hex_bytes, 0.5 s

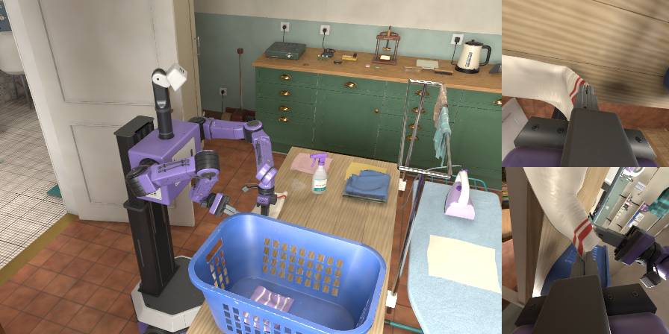R -61 1133 1431, 85 18 -49, 43 -78 45, 6. L 53 1130 1410, -3 100 -9, -33 -9 -94, 2. Base. Camera 2032, 0 53 85, 100 1 0

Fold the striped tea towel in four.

8CBA7475F72F9033EEF0F7F85E366973B8117FDF0E800800800
